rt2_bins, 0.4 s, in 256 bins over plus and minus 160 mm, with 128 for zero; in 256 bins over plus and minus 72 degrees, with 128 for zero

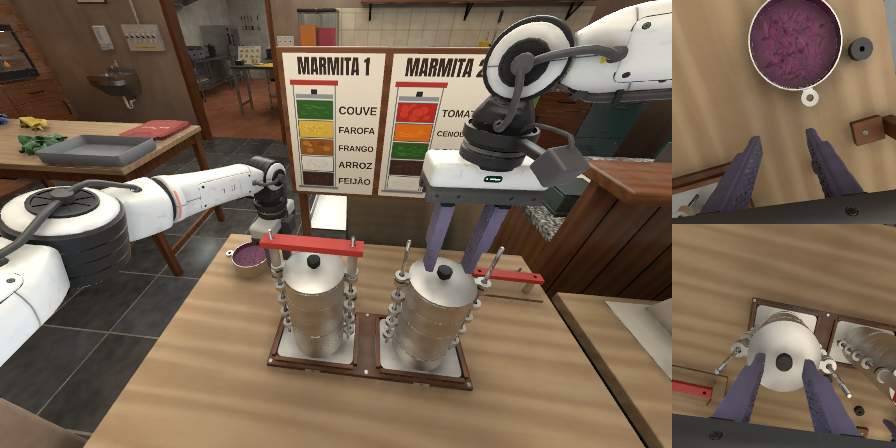R 431 -171 266, 0 0 -100, 7 100 0, 46. L 624 138 59, 0 0 -100, 96 -26 0, 55. Base. Head 0 37. Camera 157 0 547, 80 0 -61, 0 -100 0

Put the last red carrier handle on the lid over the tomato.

0 109 108 173 128 129 137 163 128 128 128 128 128 128 146 128 128 128 128 128
